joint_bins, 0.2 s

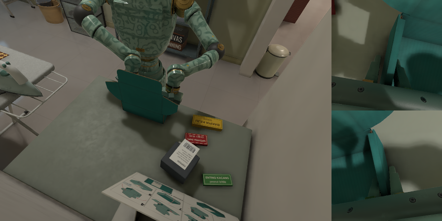R joints 105 -8 -120 76 96 -74 121, 556 60 810, 40 -5 -91, -14 -99 0, 12. L joints 62 49 -60 98 78 -88 61, 584 279 802, 38 -4 -93, -14 -99 -1, 26. Torso joints 251. Base. Camera 1139 348 1532, -61 -8 -79, -22 97 6

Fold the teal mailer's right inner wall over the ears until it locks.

125 128 127 126 125 130 127 17 128 128 128 128 128 128 128 60 128 128 128 128
